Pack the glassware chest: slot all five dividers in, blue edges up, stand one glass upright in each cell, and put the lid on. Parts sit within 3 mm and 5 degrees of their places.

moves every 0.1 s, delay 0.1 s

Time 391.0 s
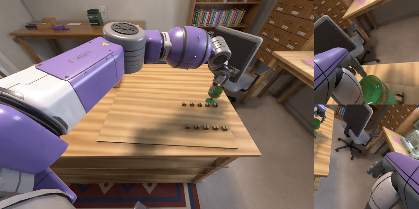C548 R604542242500600500551500586096t515488623i521606624m504606625r487607622e591512148 L572590358500600500418500442044t515493624i515413626m507456574r490460566e480530325 E530548

hold
Lt500495500i500504500
hold
Lt500495500i500504500
Lt500496500i500504500
Li500505500
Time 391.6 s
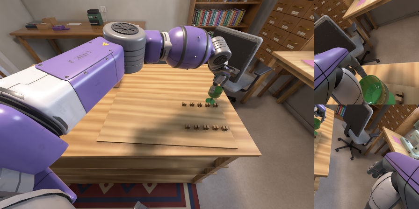C548 R604542242500600500551500586096t515488623i521606624m504606625r487607622e591512148 L572590358500600500418500442037t515489624i515417626m507456574r490460566e480530325 E530548

Lt500501500
Lt501497500
Lt501491499i501507499m500500498r500500498
Lt501485499i501511499m500500497r500500497
Lm500500497
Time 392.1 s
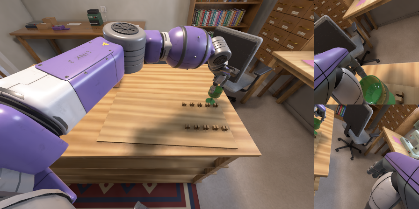C548 R604542242500600500551500586096t515488623i521606624m504606625r487607622e591512148 L572590358500600500418500442035t515488624i515420625m507456573r490460565e480530325 E530548

L500495500t500485499i501513499m500500497r500500497e501495500
L500486500i501514498m500500497r500500497e500489500
L500471500m500500497e498483500
L500457500t501487498m500500497r500500497e498480500
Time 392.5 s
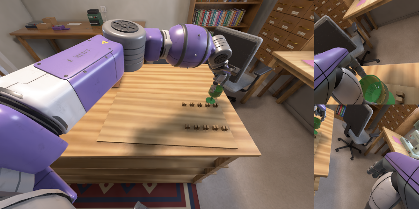C548 R604542242500600500551500586096t515488623i521606624m504606625r487607622e591512148 L572588358500600500418500442033t515486625i515419626m507456569r490460561e480528325 E530548

L500445500e496474498
L499442500m500500497r500499497e499472497
L487447503500502500500e486475501
L465465506499503500500m500500497r500499498e465484506
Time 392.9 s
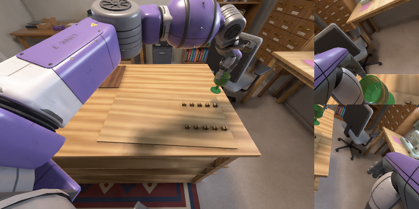C548 R604542242500600500551500586096t515488623i521606624m504606625r487607622e591512148 L571564358500600500418500443034t515487624i515420625m507456566r490459558e478516325 E530548

L444477512500504500500e445491510
L433493513500505500500e436502509
L429499514500506500500m500499499r500498499e435505505
L429503514499506500500e436508499
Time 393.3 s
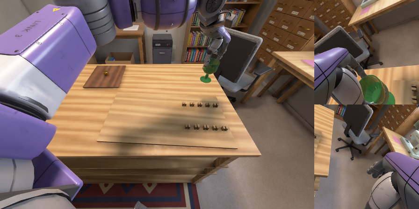C548 R604542242500600500551500586096t515488623i521606624m504606625r487607622e591512148 L552557362500600501415501447034t515487624i515420625m507456563r490458556e460514328 E530548

L430502514499506500500e440509494
L428503514499506501500e443510490
L429502513499506501500e449510487
L430503513499506501500e453511484
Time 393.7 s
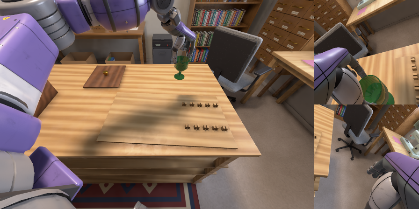C548 R604542243500600500551500586096t515488623i521606624m504606625r487607622e591512148 L519558369500600500410500456034t515487624i515420625m507455563r490456555e429519324 E530548

L430502514500506500500e457511483
L431501514500505500500e463509482
L431501514500505501500e468507482
L431501514500506501500e474506484
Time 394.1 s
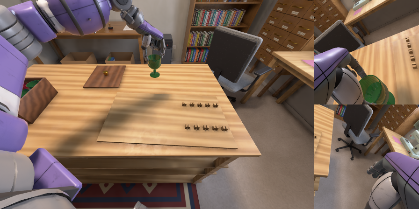C548 R604542242500600500551500586096t515488623i521606624m504606625r487607622e591512148 L493558374501600500407501462034t515487624i515420625m507455563r490456555e415522319 E530548

L434501513500506500500e479505486
L439501512500505500500
L453501509500504501500
L466501507
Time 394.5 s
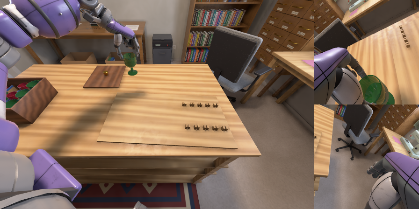C548 R604542242500600500551500586096t515488623i521606624m504606625r487607622e591512148 L463559380501600501405501470034t515487624i515420625m507455563r490456555e405525312 E530548

L481500504500502501500
hold
hold
L501500500
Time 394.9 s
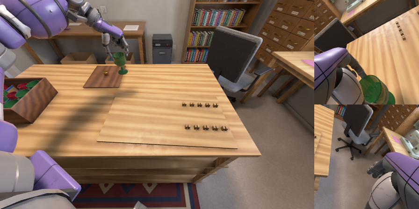C548 R604542242500600500551500586096t515488623i521606624m504606625r487607622e591512148 L456559382500600500404500472034t515487624i515420625m507455563r490456555e405525311 E530548

hold
L500500500 B499502501
B496507503
B493514506
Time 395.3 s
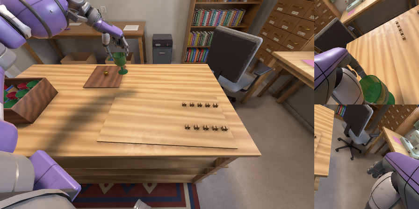C548 R604543243500600500551500586096t515488623i521606624m504606625r487607622e590512148 L456559382500600500404500472034t515487624i515420625m507455563r490456555e403525311 E530548

B489522509
B485528512
B483532513
B482534514
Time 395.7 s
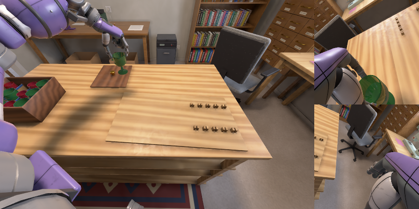C548 R604543243500600500551500586096t515488623i521606624m504606625r487607622e591512148 L456559382500600500404500472034t515487624i515420625m507455563r490456555e404525311 E530548

B482533514
B483531513
B485528512
B488523510
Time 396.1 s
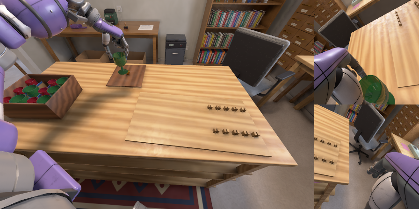C548 R604542242500600500551500586096t515488623i521606624m504606625r487607622e590512148 L456559382500600501404500472034t515487624i515420625m507455563r490456555e403525311 E530548

B492517507
B496509504
B498504502
B497506503
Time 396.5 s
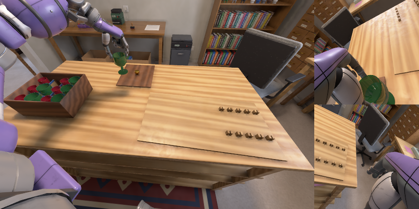C548 R604542242500600500551500586096t515488623i521606624m504606625r487607622e591512148 L456559382500600500404500472034t515487624i515420625m507455563r490456555e405525311 E530548

B495513505
B492521509
B489528511
B487532513
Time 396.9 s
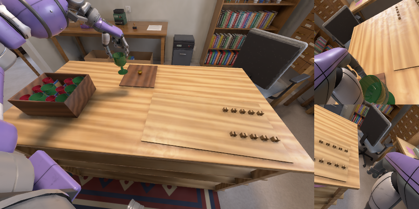C548 R604542243500600500551500586096t515488623i521606624m504606625r487607622e589512149 L456559382500600501404500472034t515487624i515420625m507455563r490456555e402525311 E530548

B486534514
B485535515
B486533514
B487530512
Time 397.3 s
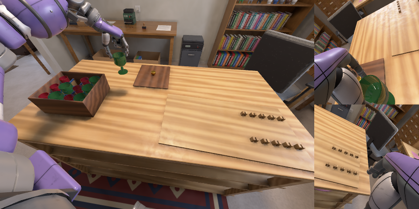C548 R604542243500600500551500586096t515488623i521606624m504606625r487607622e590512149 L456559382500600500404500472034t515487624i515420625m507455563r490456555e402525311 E530548

B490526510
B492519508
B495512506
B498506503
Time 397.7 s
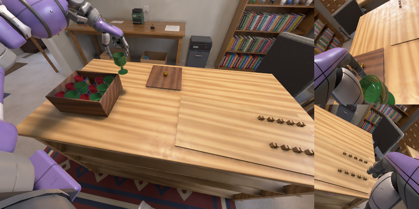C548 R604542242500600500551500586096t515488623i521606624m504606625r487607622e591512148 L456559382500600500404500472034t515487624i515420625m507455563r490456555e405525311 E530548

B499505502
B497509503
B494517507
B492525510
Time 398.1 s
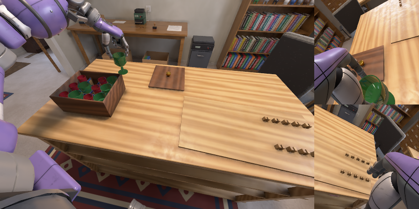C548 R604543243500600500551500586096t515488623i521606624m504606625r487607622e589512149 L456559382499600501404500472034t515487624i515420625m507455563r490456555e402525311 E530548

B491530512
B490533513
B489535513
B489534513
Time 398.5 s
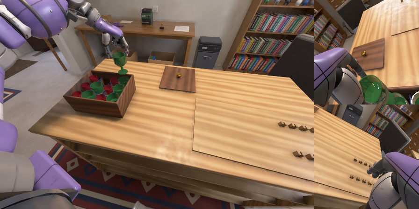C548 R604542243500600500551500586096t515488623i521606624m504606625r487607622e589512149 L456559382500600500404500472034t515487624i515420625m507455563r490456555e402525311 E530548

B489533513
B491529512
B493523509
B495517507
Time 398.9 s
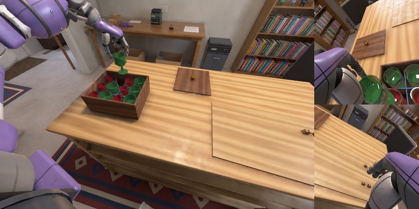C548 R604542242500600500551500586096t515488623i521606624m504606625r487607622e591512148 L456559382500600500404500472034t515487624i515420625m507455563r490456555e404525312 E530548

B497510504
hold
hold
hold
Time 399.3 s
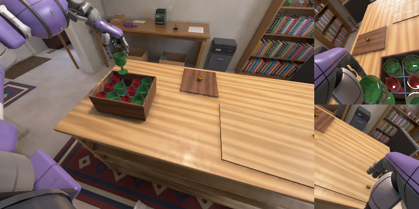C548 R604542242500600500551500586096t515488623i521606624m504606625r487607622e591512148 L456559382500600500404500472034t515487624i515420625m507455563r490456555e405525311 E530548

hold
hold
hold
hold
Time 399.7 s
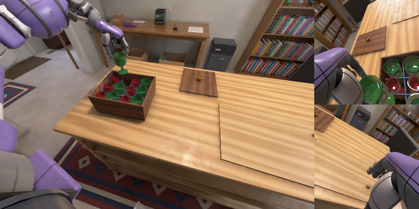C548 R604542242500600500551500586096t515488623i521606624m504606625r487607622e591512148 L456559382500600500404500472034t515487624i515420625m507455563r490456555e405525312 E530548

L500508500
L500517500499500500500
L500526500
L500532500
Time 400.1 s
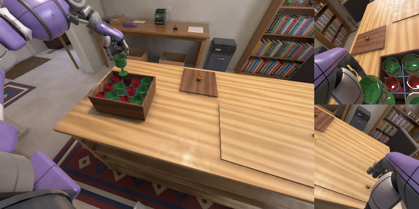C548 R604542243500600500551500586096t515488623i521606624m504606625r487607622e591512148 L456564382500600500404500472034t515487624i515420625m507455563r490456555e404526311 E530548

L500535500
L500535500
L500532500
L500529500
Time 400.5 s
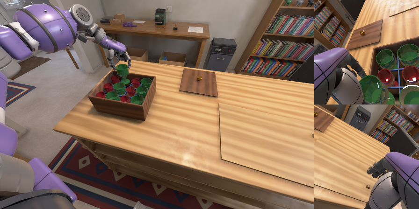C548 R604542242500600500551500586096t515488623i521606624m504606625r487607622e591512148 L456578382500600499404500472034t515487624i515420625m507455563r490456555e404530311 E530548

L500524500
L501521500
L500517500
L500513500t502486499i501513499
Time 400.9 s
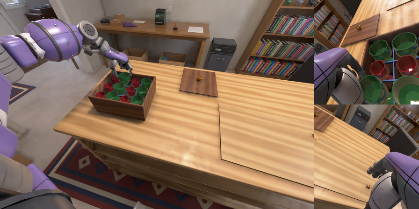C548 R604542242500600500551500586096t515488623i521606624m504606625r487607622e591512148 L456588382500600499404500472034t515487624i515420625m507455563r490456555e404533311 E530548

L500506500
hold
hold
hold
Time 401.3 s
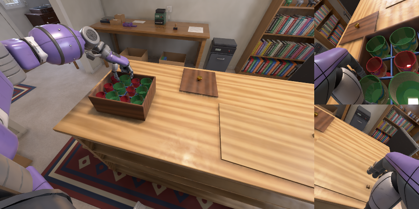C548 R604542243500600500551500586096t515488623i521606624m504606625r487607622e591512148 L456590382500600500404500472034t515487625i515420625m507455563r490456555e404533311 E530548

hold
L500501499
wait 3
L500499500
L500498500
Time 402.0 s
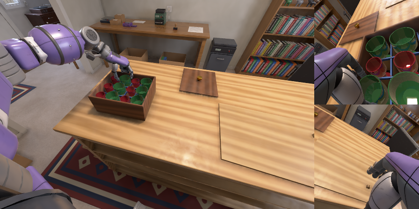C548 R604542243500600500551500586096t515488623i521606624m504606625r487607622e591512148 L456590382500600500404500472034t515487625i514420625m507455563r490456555e404533311 E530548

L500500500
L500501500
L500502500499500500500
L500501500
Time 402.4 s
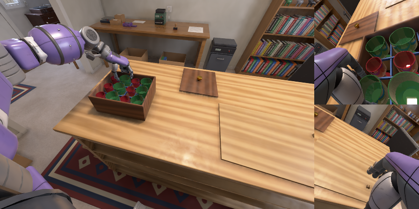C548 R604542243500600500551500586096t515488623i521606624m504606625r487607622e591512148 L456590381500600500404500472034t515487625i514420625m507455563r490456555e404533311 E530548

hold
hold
Lt500493499i501507499
Lt499500500i500501500
L500501500t500501500i500499500
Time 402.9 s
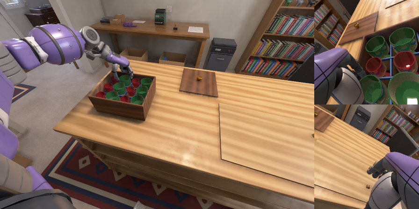C548 R604542243500600500551500586096t515488623i521606624m504606625r487607622e591512148 L456590382500600499404499472035t515487624i514419625m507455563r490456555e404533311 E530548

Lt501502500i500498500
Lt501502500i500498500
Lt500503500i500498500
Li500498500
Lm500501504r500502503
Lm500501506r500501505
Li501500500m500500506r500501505
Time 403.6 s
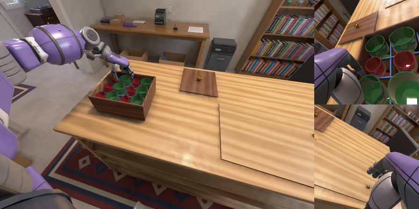C548 R604542243500600500551500586096t515488623i521606624m504606625r487607622e591512148 L456591381500600499404499472041t515491625i514415625m507456565r490458557e404533311 E530548

Lm500500506r500501506
Lm500500505r500501505
Lm499501504r500501504
L500495500r500501503
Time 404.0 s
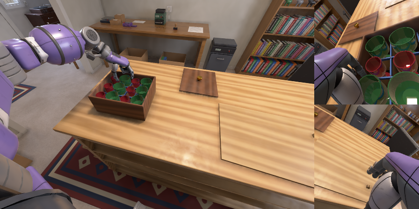C548 R604542243500600500551500586096t515488623i521606624m504606625r487607622e591512148 L456591381500600499404499472041t515491624i515415625m507456571r490459563e404533311 E530548

L500485500m500500502
L500478500m500500501e498492498
L500476500e498490498
L500481500
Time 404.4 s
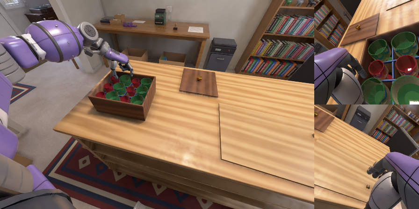C548 R604542243500600500551500586096t515488623i521606624m504606625r487607622e591512148 L456584382500600499404500472040t515491624i515415625m506456574r490460566e404531311 E530548

hold
hold
hold
Li500499500m500500501
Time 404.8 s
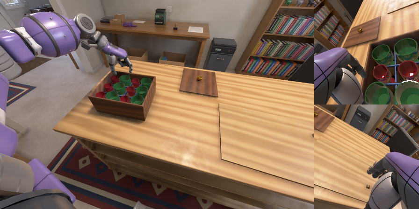C548 R604542242500600500551500586096t515488623i521606624m504606625r487607622e591512148 L456581381500600499404499472040t515491624i515415625m506456574r490460566e404530311 E530548

Lt500505501i502494501m500499512
Lt500512500i505490501m499486534
Lt500517499i506483499m499463546
Lt500516498i506488499m501443537
Li504491498m501456517
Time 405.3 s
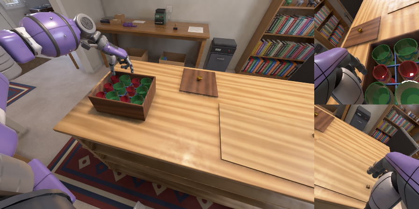C548 R604542242500600500551500586096t515488623i521606624m504606625r487607622e591512148 L456581381500600499404499472072t515505624i520401626m505435617r490460566e404530311 E530548

Li502495499m501474502
Li501497499m500488499
hold
hold
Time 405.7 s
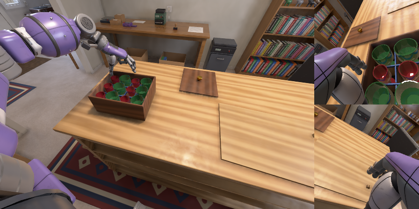C548 R604542242500600500551500586096t515488623i521606624m504606625r487607622e591512148 L456581381500600499404499472096t515512623i523394624m506396625r490460566e404530311 E530548

L500499500t500497501i500502500m500501500
L498494502500497500500t500489501i500510501m500508500
L495490506500494500500t500484501i500515501m500513500
L490491511500487499500i500515501m500513501
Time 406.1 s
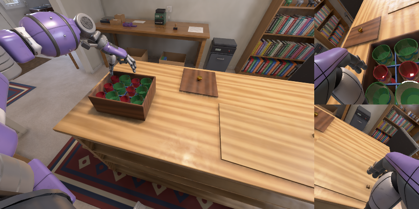C548 R604542242500600500551500586096t515488623i521606624m504606625r487607622e591512148 L456579382500600499405499470090t515505624i524401625m506399625r490460566e404529311 E530548

L486496517501481500500t500489500i500513500m500513500
L481500522501475500500t500488500i500512500m500512500
L479502526500472500500t500493500i500510500m500512500
L478502527500470500500t500495500i500505500m500505500
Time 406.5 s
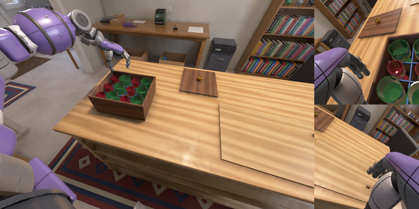C548 R604542243500600500551500586096t515488623i521606624m504606625r487607622e591512148 L449578390501600499418500443058t515490624i524418625m506415625r490460566e403529310 E530548

L478502527501470500500t500496500i500503500m500505500
L477501527501469500500
L478501526500470501500t500501500m501500500
L478501527501470501500t500496500i500503500m500502500r500500499
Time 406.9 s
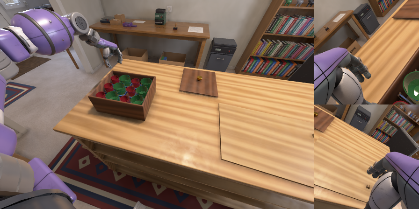C548 R604542243500600500551500586096t515488623i521606624m504606625r487607622e591512148 L440578401501600499449500414048t515485624i524422625m506422625r490460566e404529311 E530548

L479502526501471501500t500499500i501500500m500501500r500500499e512495510
L481502524501474501500t500496500i500501500m500502500
L485500520501478501500t500499500i500499500r500500501
L488501514500483501500r500500501
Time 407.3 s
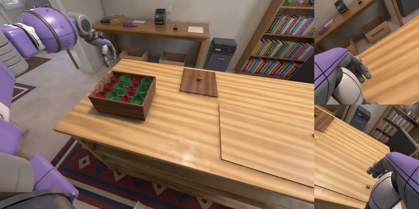C548 R604542242500600500551500586096t515488623i521606624m504606625r487607622e591512148 L432579411501600500486500401045t515483624i524424625m506423625r490460565e410528316 E530548

L492501509500489500500t500501500
L496501505
hold
hold
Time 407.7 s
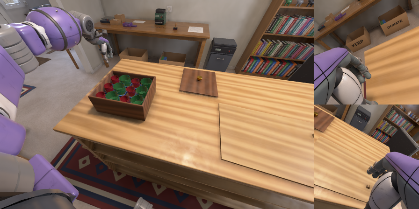C548 R604542242500600500551500586096t515488623i521606624m504606625r487607622e591512148 L429579415501600500500500400045t515484624i524423625m506423625r490460566e412528317 E530548

hold
B501499497
B502495487
B504490472
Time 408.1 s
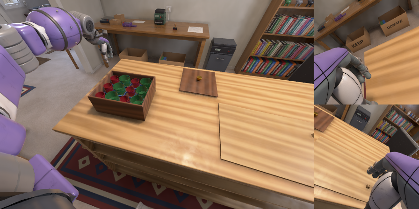C548 R604542242500600500551500586096t515488623i521606624m504606625r487607622e591512148 L429579415501600500500500400046t515484624i524423625m506423625r490460566e413528317 E530548

B506484457
B507480445
B508476435
B509474429
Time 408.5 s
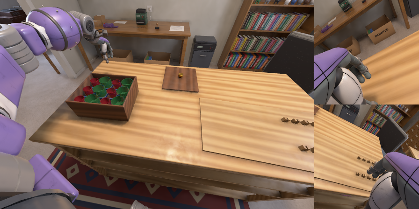C548 R604542242500600500551500586096t515488623i521606624m504606625r487607622e591512148 L429579415501600500499500400046t515484624i524423625m506423625r490460566e412528317 E530548

B510472424
B510472422
B509473428
L499499500500499500500 B509475433
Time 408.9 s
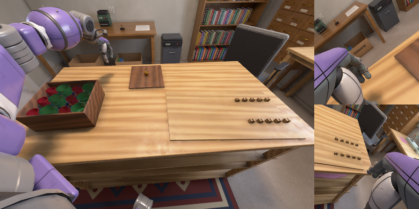C548 R604542243500600500551500586096t515488623i521606624m504606625r487607622e591512151 L429579415500600500500500400046t515484624i524423625m506423625r490460566e408528315 E530548

L498499499 B508478441
B506483451
B504488465
B503493480
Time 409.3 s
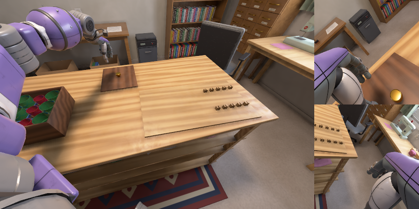C548 R604543243500600500551500586096t515488623i521606624m504606625r487607622e590512149 L429579415500600500500500400046t515484624i524423625m506423625r490460566e410528316 E530548

hold
L499501501
hold
hold
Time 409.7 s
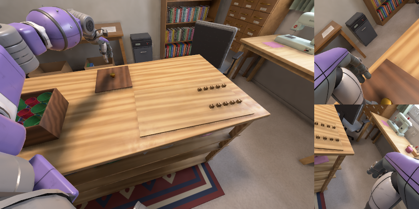C548 R604542242500600500551500586096t515488623i521606624m504606625r487607622e591512148 L429579415500600500500500400046t515484624i524423625m506423625r490460566e413528317 E530548

hold
hold
hold
hold
L497508500
